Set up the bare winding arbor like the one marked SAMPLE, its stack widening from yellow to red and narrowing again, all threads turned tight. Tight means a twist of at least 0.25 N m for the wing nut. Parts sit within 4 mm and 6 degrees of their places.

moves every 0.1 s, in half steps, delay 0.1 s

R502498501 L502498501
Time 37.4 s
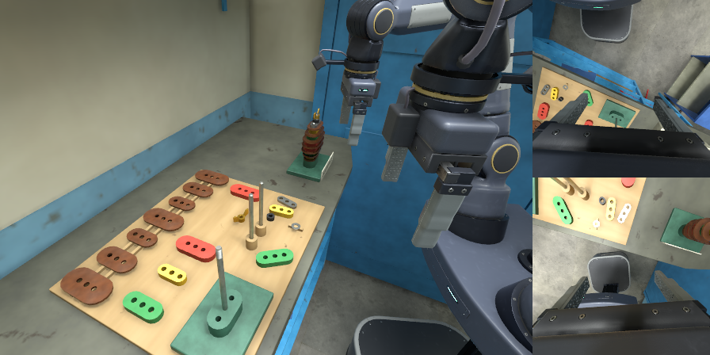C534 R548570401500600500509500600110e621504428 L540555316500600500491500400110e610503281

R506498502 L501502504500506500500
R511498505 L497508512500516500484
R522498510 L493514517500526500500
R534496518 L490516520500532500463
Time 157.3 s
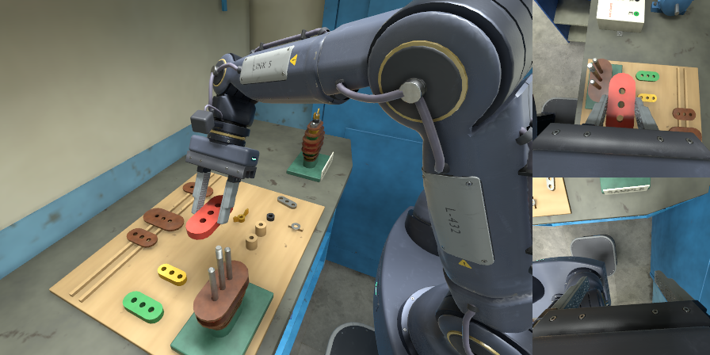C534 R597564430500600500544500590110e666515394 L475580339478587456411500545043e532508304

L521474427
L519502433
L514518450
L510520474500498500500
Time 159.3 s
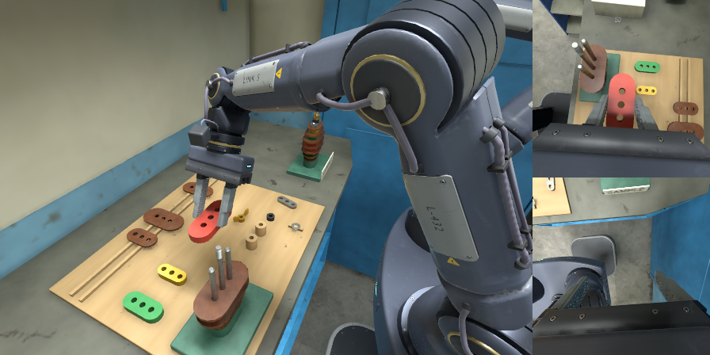C534 R597564430500600500544500590110e666515394 L473591348480589459411501545043e526512311

L489590538
L493592531504500499500
L496590522506500500500
L497580512505500497500
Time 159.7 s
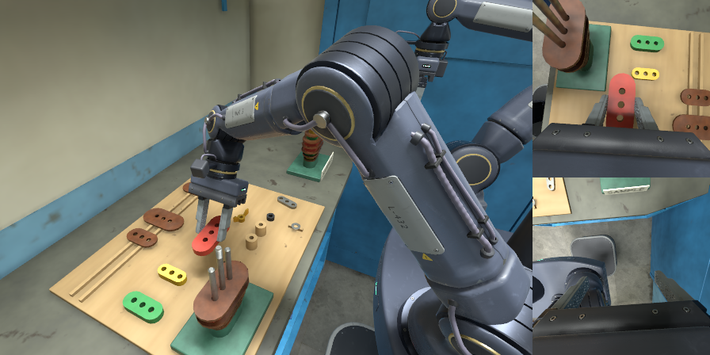C534 R597564430500600500544500590110e666515394 L470611357482591462411500545043e519521321

L499560504
L500538500502500501500
L502516499
L502504499502500501500
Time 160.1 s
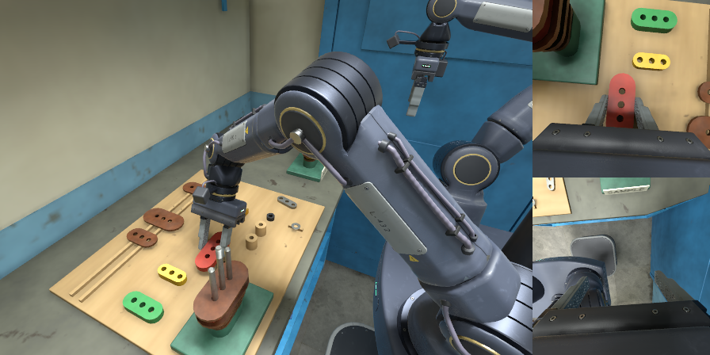C534 R597564430500600500544500590110e666515394 L469625359482592464410500545043e514527325

hold
hold
hold
L501504496
L501508496
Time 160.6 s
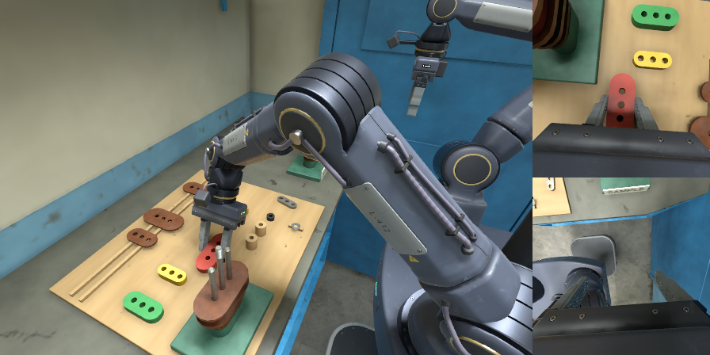C534 R597564430500600500544500590110e666515394 L469625359482592465410500545043e514527325

L501510498
L502510499
L501498498
hold
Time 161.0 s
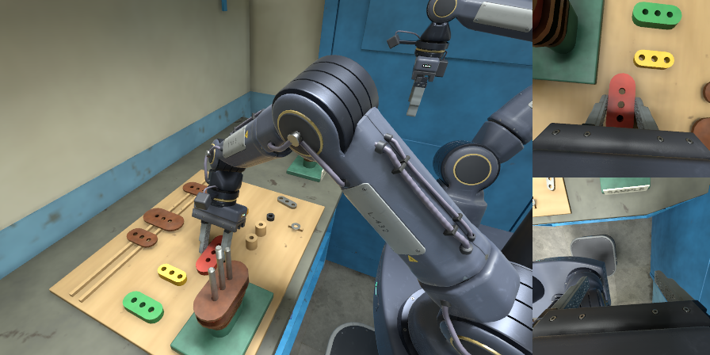C534 R597564430500600500544500590110e666515394 L469627359482592464410500544043e514527326

L501498498
hold
hold
hold
L502498499501500498513
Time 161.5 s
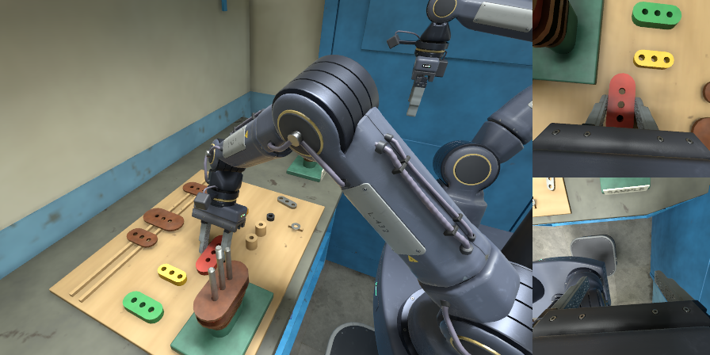C534 R597564430500600500544500590110e666515394 L469627359482592465410500545043e514527325

hold
hold
L501500498
hold
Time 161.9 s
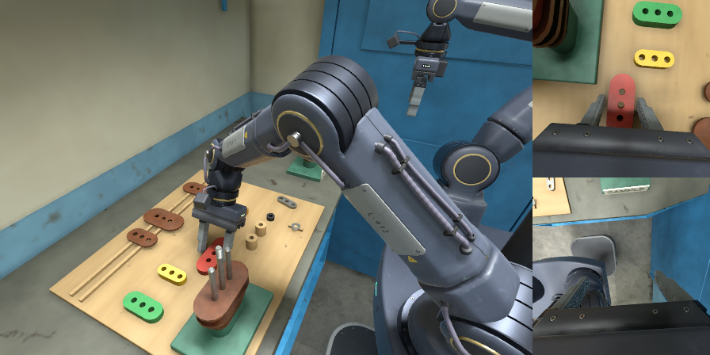C534 R597564430500600500544500590110e666515394 L470627359483592465411500545056e514527325

hold
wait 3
L501490498
L501480498498500501500
L502470499493500504500
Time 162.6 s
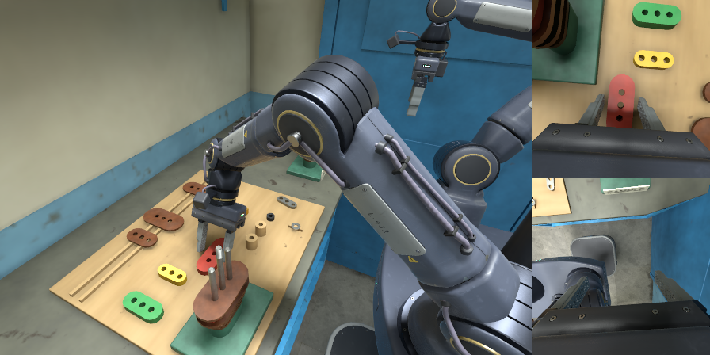C534 R597564430500600500544500590110e666515394 L469626358483592465410500545056e514527325

L502468499490500505500
L501474498488498507500
L499486498486498506500
L501494498490500505500
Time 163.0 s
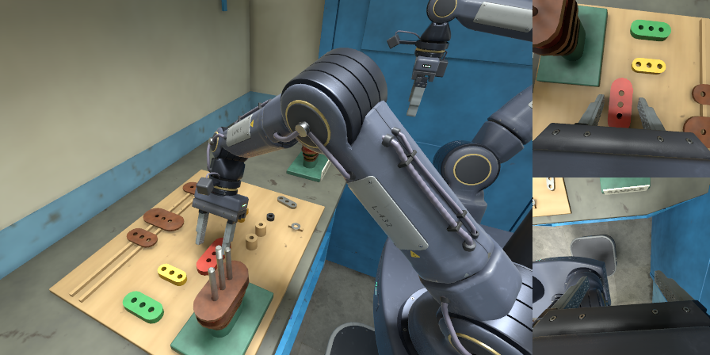C534 R597564430500600500544500590110e666515394 L469620358480588458410500544056e516526327

hold
hold
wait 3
L501500498
L501502498
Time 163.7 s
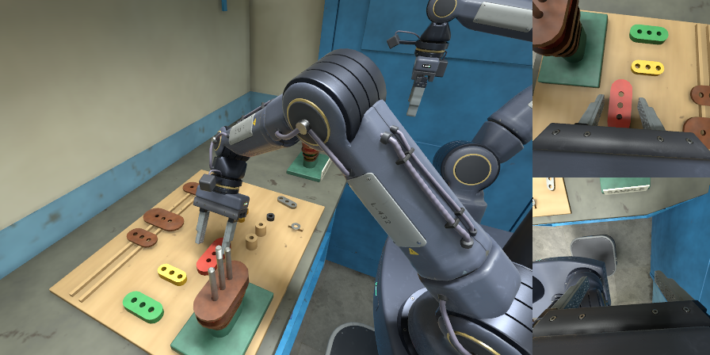C534 R597564430500600500544500590110e666515394 L469620358478587455410500544056e517526329

hold
hold
hold
L502508499
L502518501500502500500
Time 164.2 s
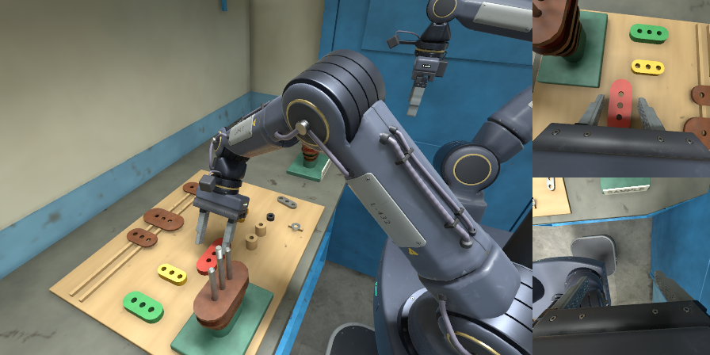C534 R597564430500600500544500590110e666515394 L469620358478587455410500544056e517526329

L502528501
L502530499
L503524497
L501518498500500500477
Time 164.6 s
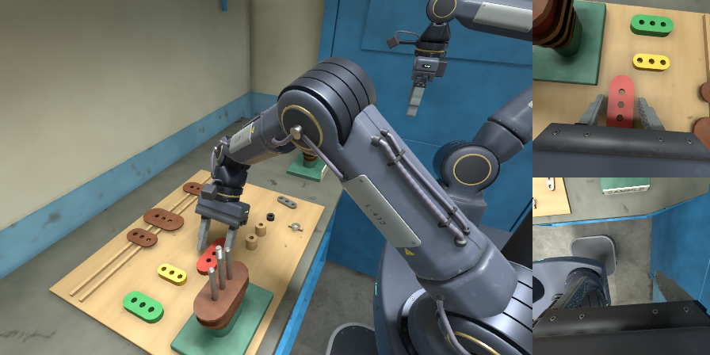C534 R597564430500600500544500590110e666515394 L470626359478586455411500545056e516529331

L501512498
hold
hold
hold
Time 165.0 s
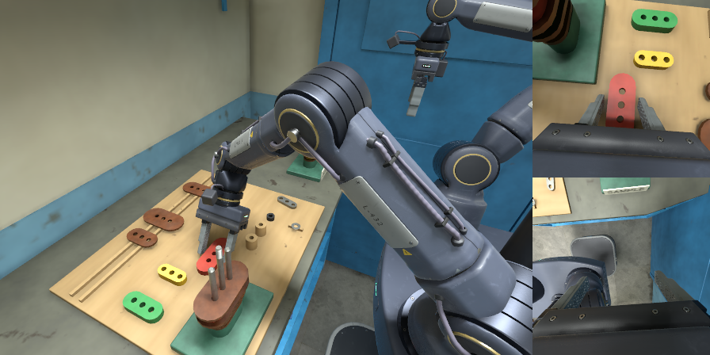C534 R597564430500600500544500590110e666515394 L470629359478586455411500545050e515530332

hold
hold
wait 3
L501484498
L501466498502500501500
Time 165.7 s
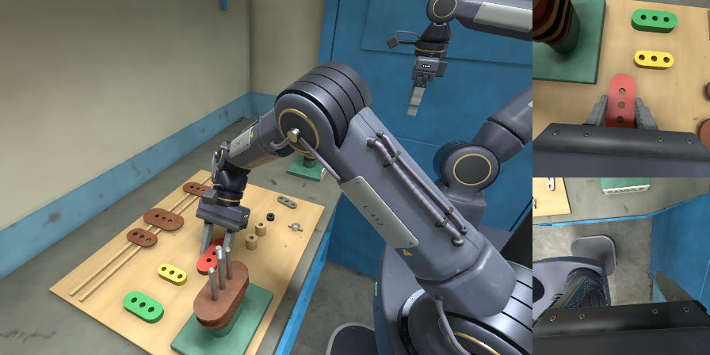C534 R597564430500600500544500590110e666515394 L470629359478586455411500545043e515530332

L502440492
L504420485
L507408477
L508404471
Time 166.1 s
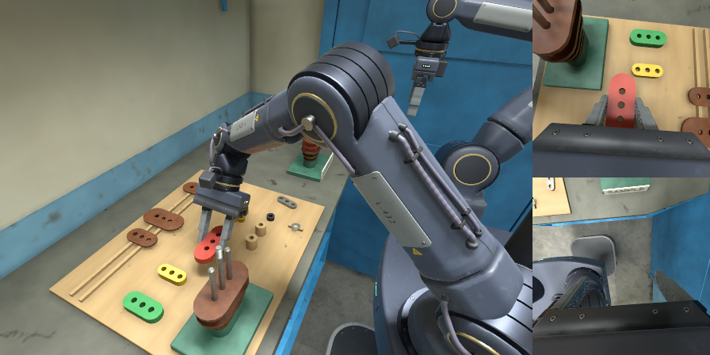C534 R597564430500600500544500590110e666515394 L470615357477587456411500545043e518524327

L510408465
L512408460
L513414456
L514414452
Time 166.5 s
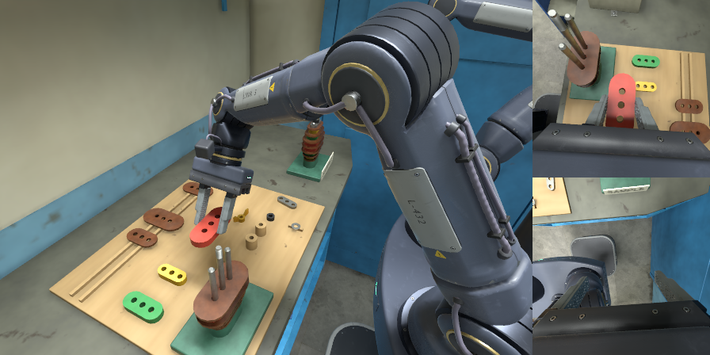C534 R597564430500600500544500590110e666515394 L472595349477587456411500545043e525515317

L515418446
L517422440
L519432433
L522444425
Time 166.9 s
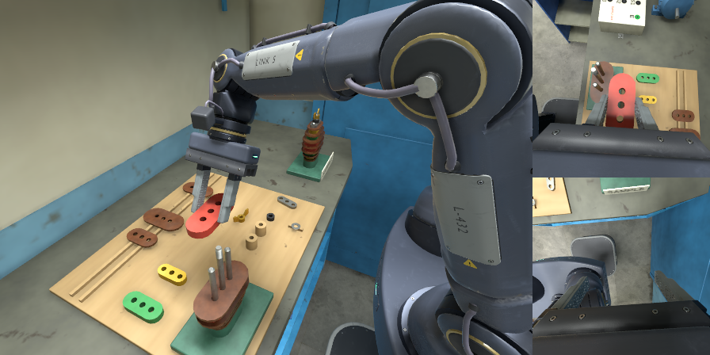C534 R597564430500600500544500590110e666515394 L475578338477587456411500545043e533508304

L520474424
L517504432
L514518452
L510520472
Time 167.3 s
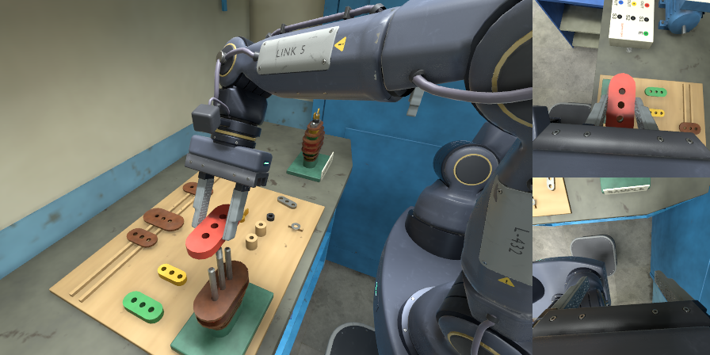C534 R597564430500600500544500590110e666515394 L479575323478587456411500545043e541504292

L505512489
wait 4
L500498500
hold
L500498500
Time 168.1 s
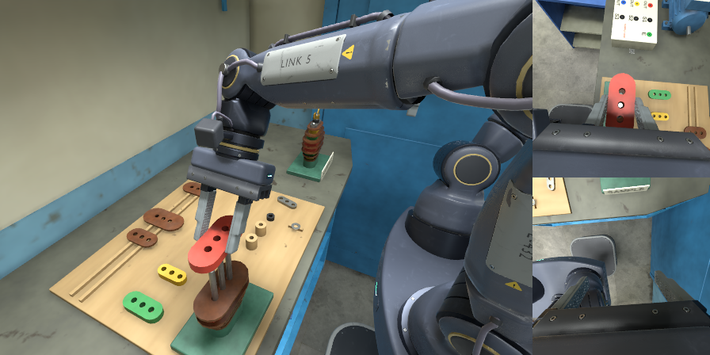C534 R597564430500600500544500590110e666515394 L480577321478587456411500545043e542504290

hold
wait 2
L502484499
L501470502
L497470518501500498500
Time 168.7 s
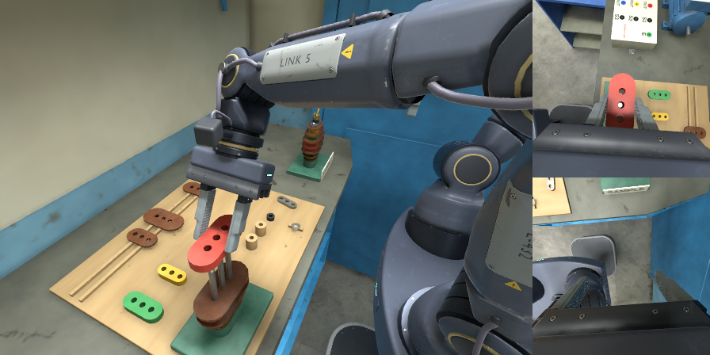C534 R597564430500600500544500590110e666515394 L480575321478587455411500545043e542504290

L491482537502500499500
L483510560502500499500
L479538573
L480558577502500499500
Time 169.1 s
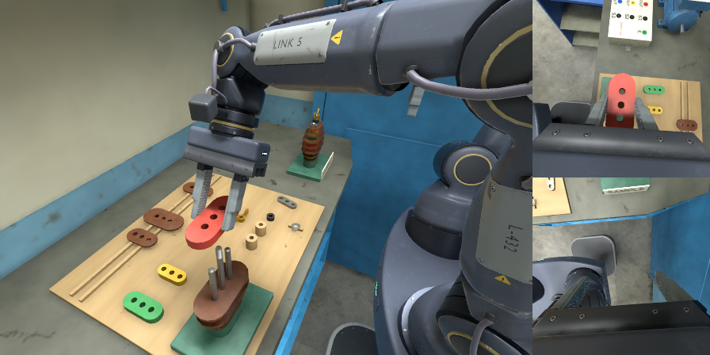C534 R597564430500600500544500590110e666515394 L478572328479588457411500545043e539505295

L481566572504500499500
L484574564
L485580560504500499500
L486582554
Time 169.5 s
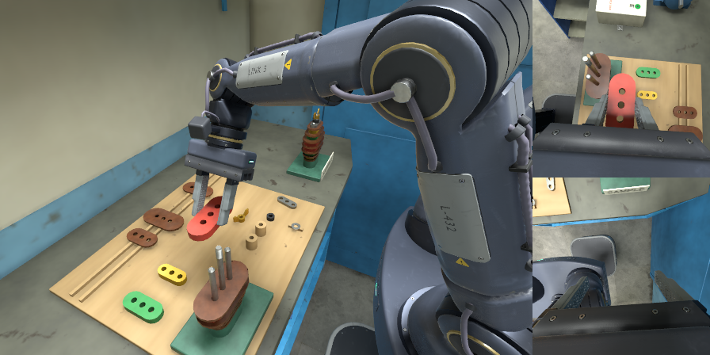C534 R597564430500600500544500590110e666515394 L473587344480588458410501544043e529510309

L488586549504502499500
L491590539504502499500
L493592531504500499500
L494590519504500499500
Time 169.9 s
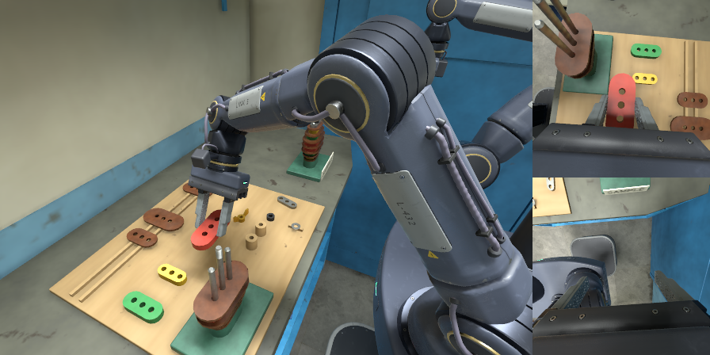C534 R597564430500600500544500590110e666515394 L470606355480590460411501545043e521519320

L497582512504500499500
L501562504
L502538501
L501516498
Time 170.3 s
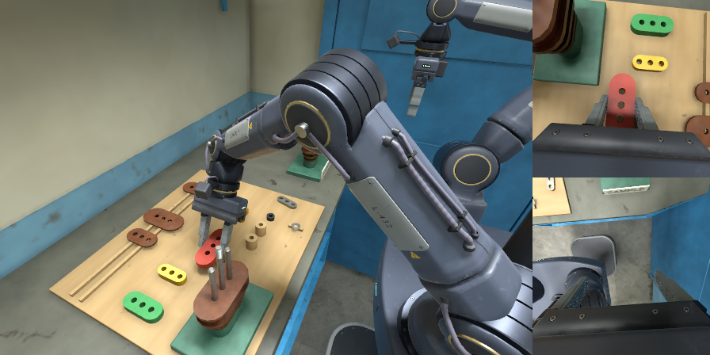C534 R597564430500600500544500590110e666515394 L470623359481591462411500545043e516526327

hold
L501498498
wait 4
L503498497
hold
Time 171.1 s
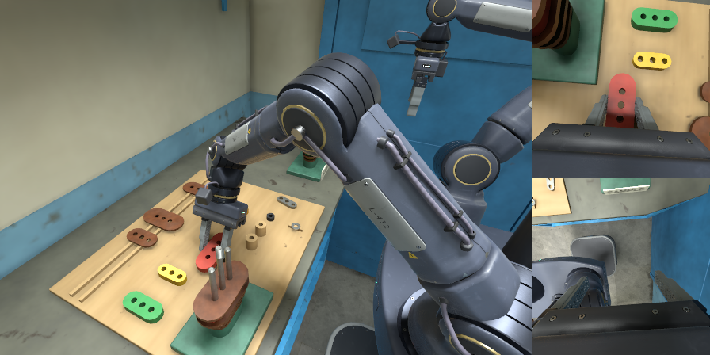C534 R597564430500600500544500590110e666515394 L469625359481591462411500545043e515527327

hold
hold
L501502498
L501506498
L501510498
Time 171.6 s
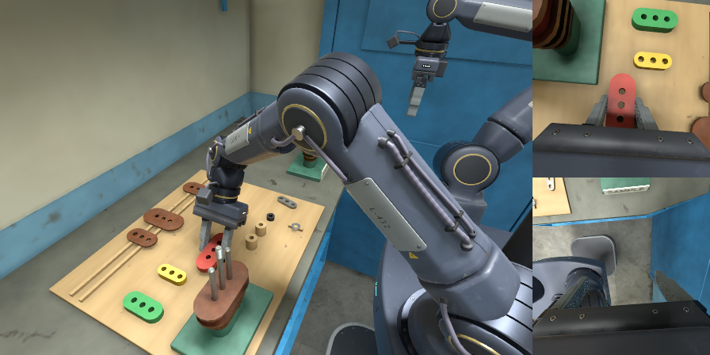C534 R597564430500600500544500590110e666515394 L470626359481591462411500545043e515527327

L501510498
L501510498
L501508498
L501498498
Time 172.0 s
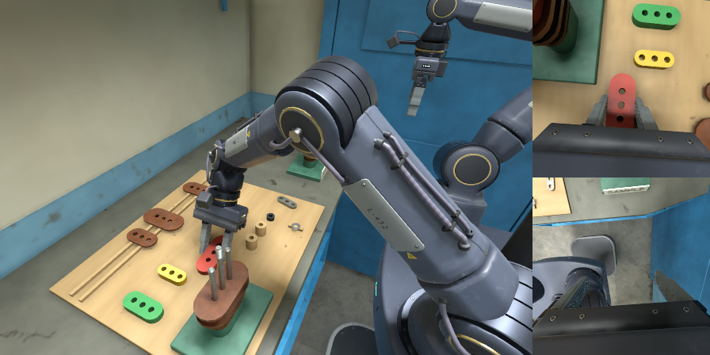C534 R597564430500600500544500590110e666515394 L470628359481591462410500545043e515528328

hold
hold
hold
hold
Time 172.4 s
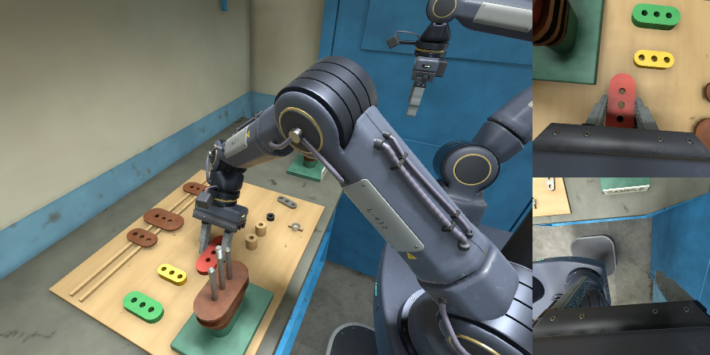C534 R597564430500600500544500590110e666515394 L469628358481591462411500545043e515528328

hold
L502498499500500500513
hold
hold
L501500498
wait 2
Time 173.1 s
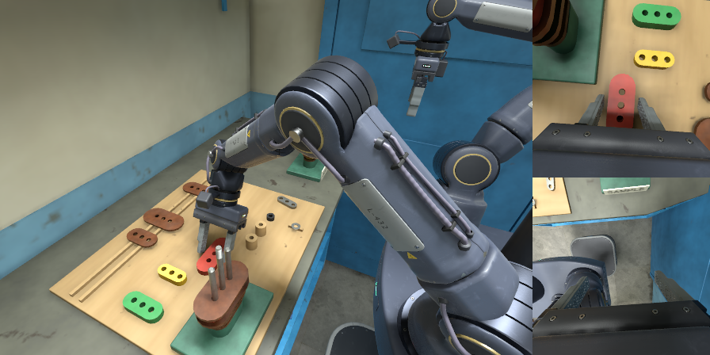C534 R597564430500600500544500590110e666515394 L470628359481591462411500545056e515528328

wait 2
L501490498
L501480498
L501468498497500503500
L501464498493500504500
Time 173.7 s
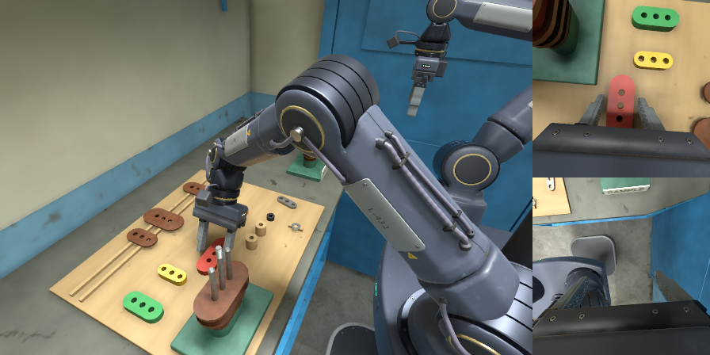C534 R597564430500600500544500590110e666515394 L469626358481591462411500545056e515527327

L501472498490498505500
L500484500490498505500
L502492499
hold
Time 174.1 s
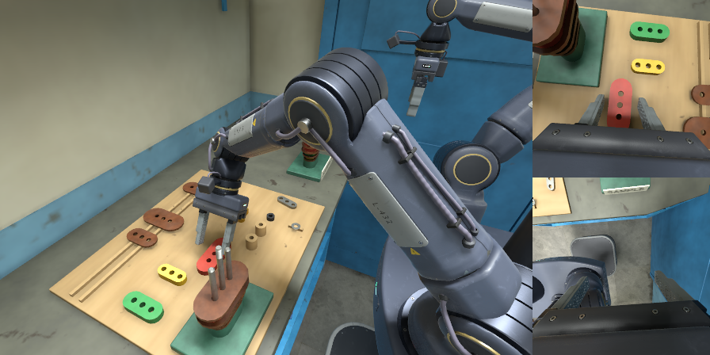C534 R597564430500600500544500590110e666515394 L469620359479587456410500544056e517526329

hold
L501500498
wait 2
L501500498
hold
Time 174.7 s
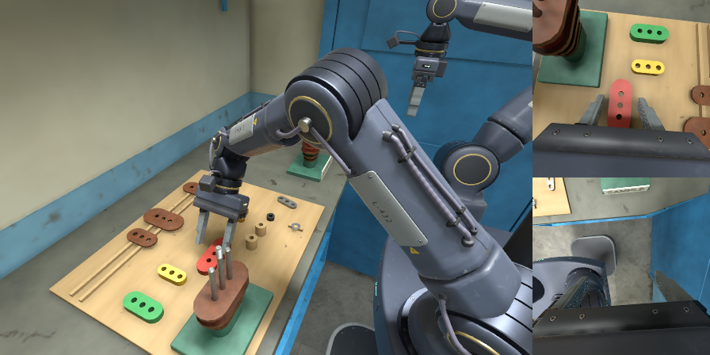C534 R597564430500600500544500590110e666515394 L469620358478587456410500544056e518526329

L501500498
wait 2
L502508499500502500500
L504518501
L502526501
L501530498
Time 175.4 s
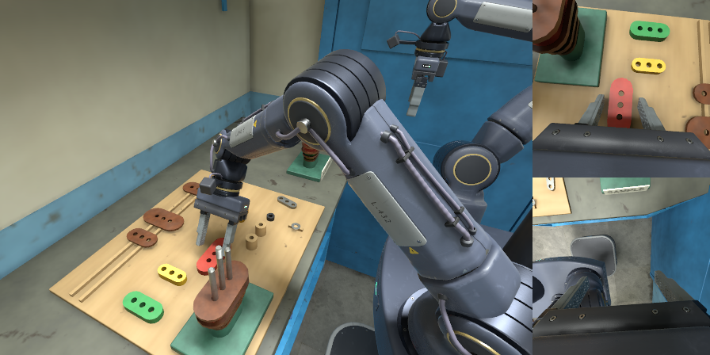C534 R597564430500600500544500590110e666515394 L470622359478587456411500545056e517527330

L501526498
L502518499500500500477
L502510499
L501504498
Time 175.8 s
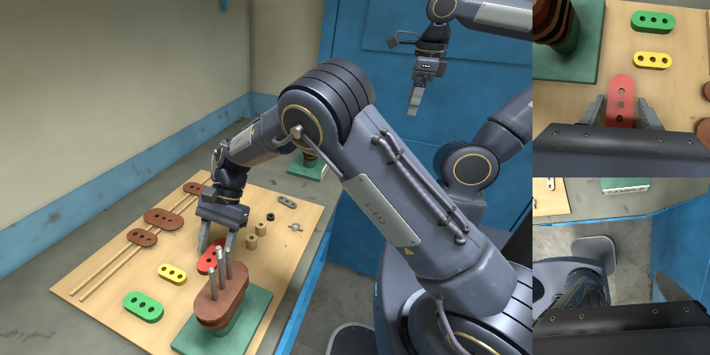C534 R597564430500600500544500590110e666515394 L470628359478587456411500545056e516529332

hold
L501500498
hold
hold
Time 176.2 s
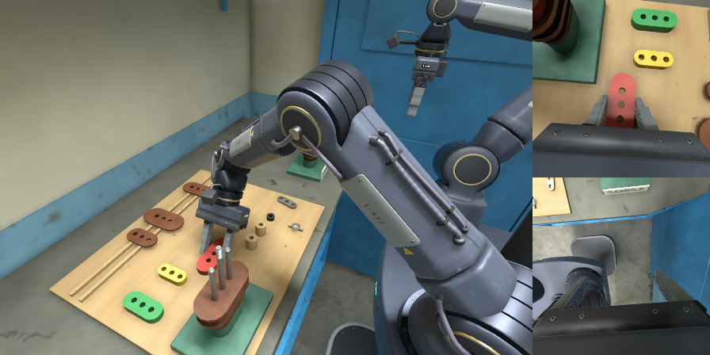C534 R597564430500600500544500590110e666515394 L470629359478587455411500545043e516530332

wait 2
L501484496
L501466496
L504440493
L506420485
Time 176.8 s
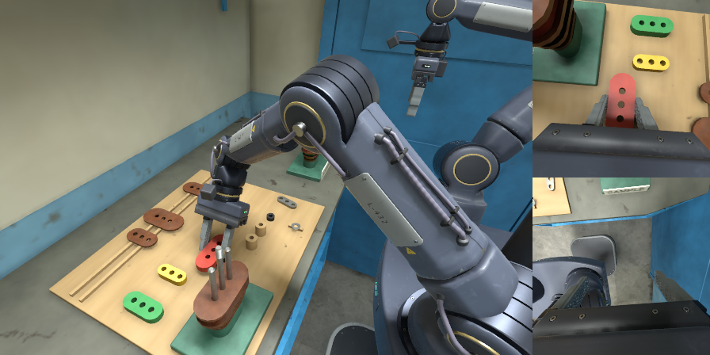C534 R597564430500600500544500590110e666515394 L470624358478587456411500545043e516528331

L507406477
L508406471
L510406465
L512412460
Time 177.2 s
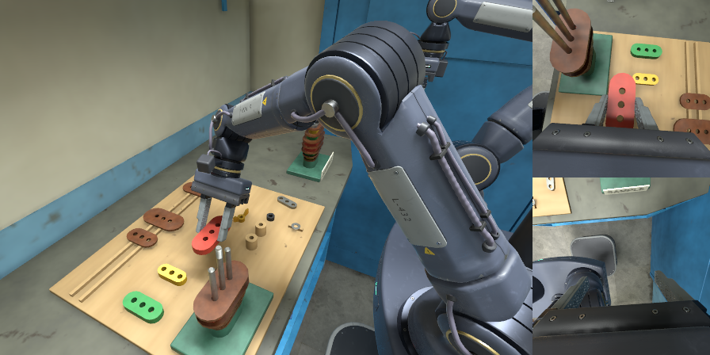C534 R597564430500600500544500590110e666515394 L471604354478587456411500545043e522519323

L513412456
L514414452
L515416446
L517422440
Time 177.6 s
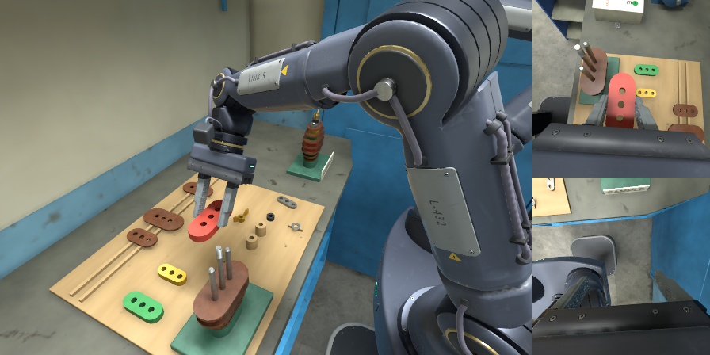C534 R597564430500600500544500590110e666515394 L474586344478587456411500545043e529511311

L520430431
L522446425
L520474424
L519502433
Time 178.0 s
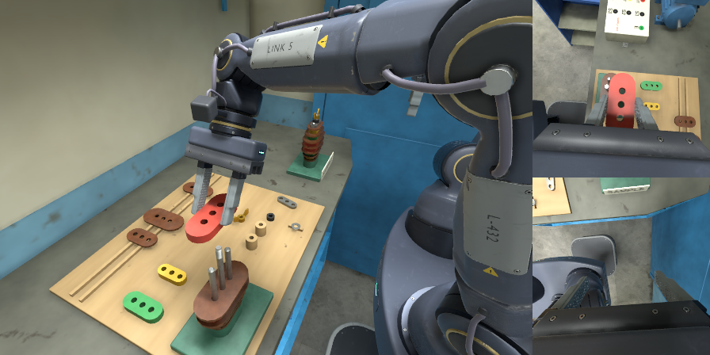C534 R597564430500600500544500590110e666515394 L478573330478587456411500545043e538505298

L514518452
L508520473
L503512488
hold
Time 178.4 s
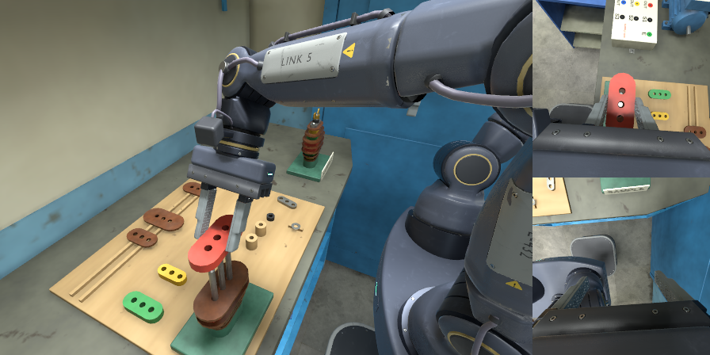C534 R597564430500600500544500590110e666515394 L480577321478587456411500545043e542504290

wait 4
L502498501
hold
hold
hold
L500502500499502502500
L500506500
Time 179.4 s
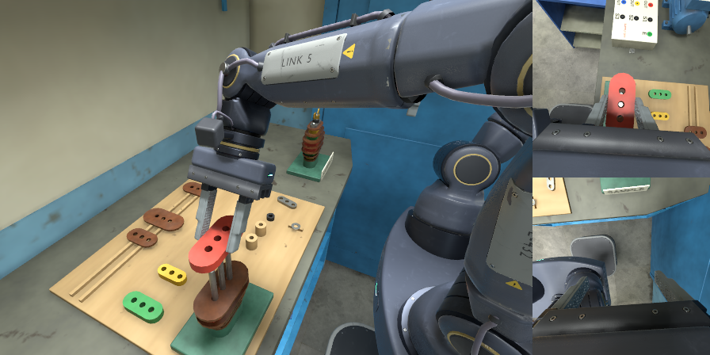C534 R597564430500600500544500590110e666515394 L480577321478587456411500545043e542504290

L502510501
L502512499
L501508498
L501504498
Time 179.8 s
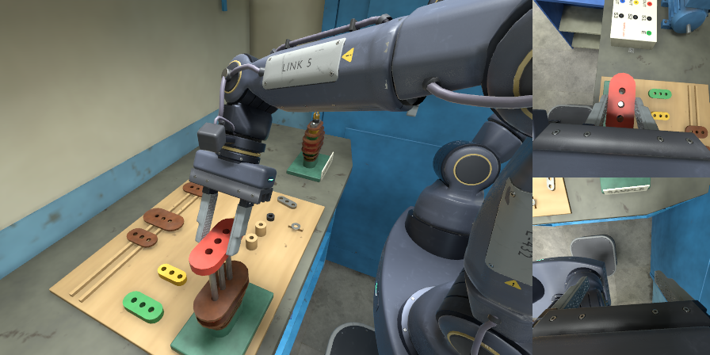C534 R597564430500600500544500590110e666515394 L480579321477586455411500545043e542504290

hold
hold
L502510499
L502524499
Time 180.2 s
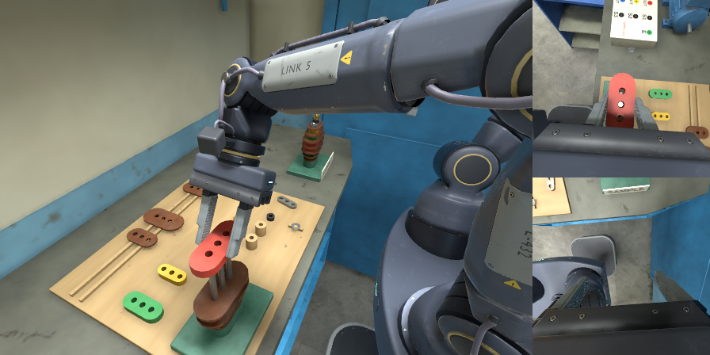C534 R597564430500600500544500590110e666515394 L480579321477587455411500545043e542504290

L501532498
L500534500
L501544498
L501556498
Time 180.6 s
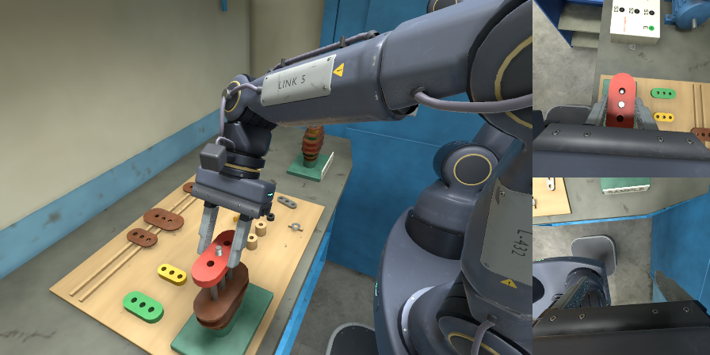C534 R597564430500600500544500590110e666515394 L480586321477586455411500545043e540504292

L500560500
L502558501
L502544499
L501528498501500498514
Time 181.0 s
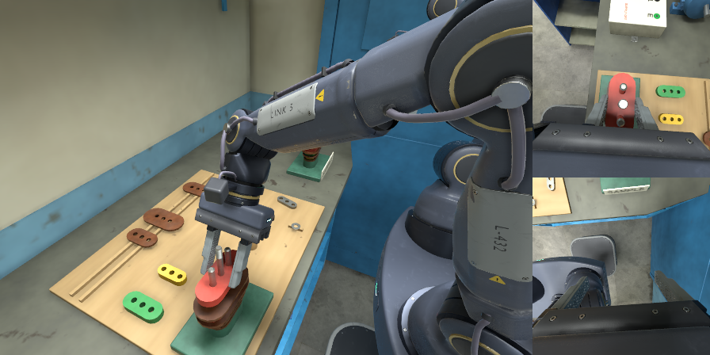C534 R597564430500600500544500590110e666515394 L480598321477586455411500545043e536506296

L501514498
hold
L502500501
L502500501
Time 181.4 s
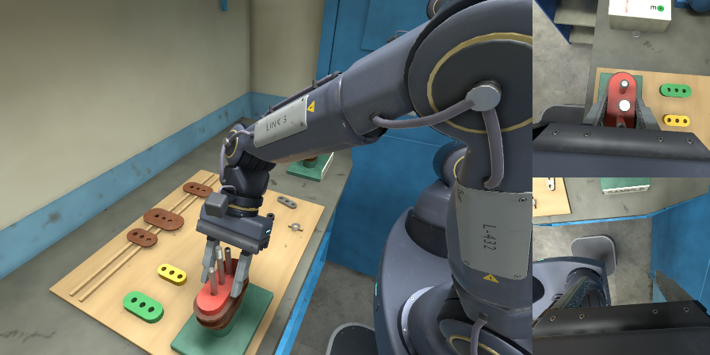C534 R597564430500600500544500590110e666515394 L480602321478587455411500545054e534507297

hold
hold
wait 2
L505484506499502502500
L508466515499508502500
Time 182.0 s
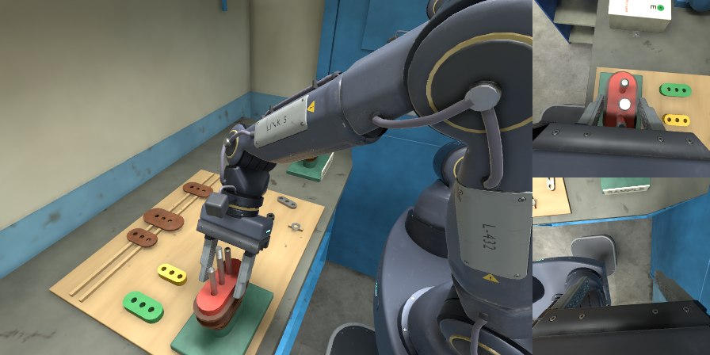C534 R597564430500600500544500590110e666515394 L480602321478587456411500545057e534507297

L513442529500520500500
L515424542500530500503
L510418551500534500500
L502418557500534500506
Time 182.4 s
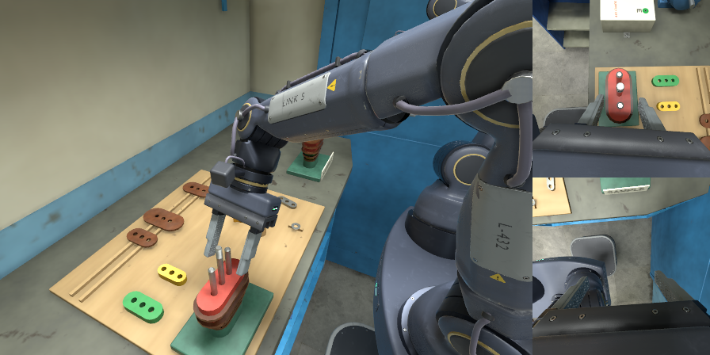C534 R597564430500600500544500590110e666515394 L482591327471587459418500557057e539505294

L488422563500534500500
L478430569500536500509
L463446572500534500500
L449460577500534500509
